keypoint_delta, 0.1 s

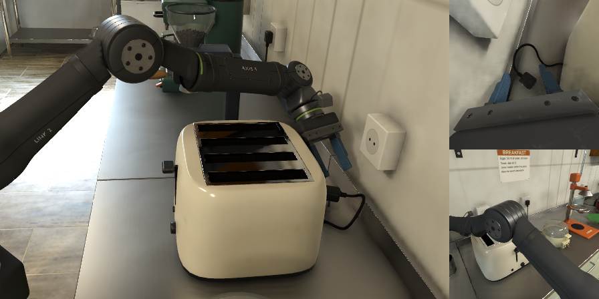R 267 478 811, 42 67 -62, -83 0 -56, 62. Camera 1455, 2 48 88, 100 -5 0

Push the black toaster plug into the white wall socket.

R499527503
